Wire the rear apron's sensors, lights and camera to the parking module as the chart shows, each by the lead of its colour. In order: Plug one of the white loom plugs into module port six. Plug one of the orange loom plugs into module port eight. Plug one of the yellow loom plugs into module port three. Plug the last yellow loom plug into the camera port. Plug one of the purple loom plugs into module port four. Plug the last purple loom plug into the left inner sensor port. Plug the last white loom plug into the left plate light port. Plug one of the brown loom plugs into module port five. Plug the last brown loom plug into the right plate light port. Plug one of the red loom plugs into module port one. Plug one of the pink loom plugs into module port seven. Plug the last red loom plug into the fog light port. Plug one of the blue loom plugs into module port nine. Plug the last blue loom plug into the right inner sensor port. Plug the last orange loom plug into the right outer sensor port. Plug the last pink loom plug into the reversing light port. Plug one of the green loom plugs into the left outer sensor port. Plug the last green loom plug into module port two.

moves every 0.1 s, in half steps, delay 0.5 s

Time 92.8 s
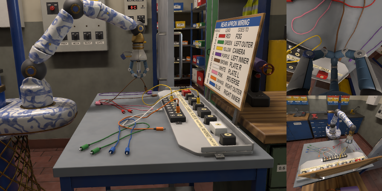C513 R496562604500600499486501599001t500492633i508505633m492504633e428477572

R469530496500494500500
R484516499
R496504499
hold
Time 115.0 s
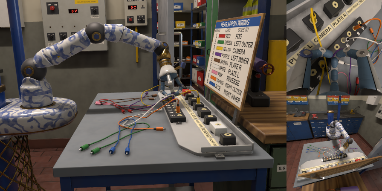C513 R533572552518582446407496463009t500488633i511506632m489507633e447500562

Ri495497499
Ri495497499
Rt500501499i498499498
Rt500503498i496498496m503498498
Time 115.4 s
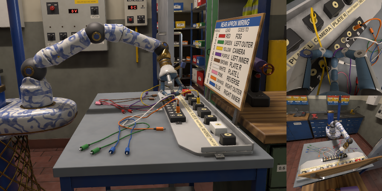C513 R533572552518582446407496463007t500487633i507504633m488507633e447500562

Rt500504498i495497496m504498498
hold
hold
R500506500t500505497i493495494m505496496
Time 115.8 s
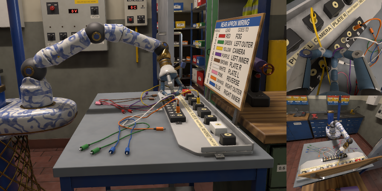C513 R533572552518582446407496463006t500487633i505503634m488507632e447500562

R500512500t500508495i488493490m508494493
R498516499i489494491m507494495
R498520496t500508496i488493491m507494495
R499522494t500508496i488492490m508493493
R501522491t500509496i487492490
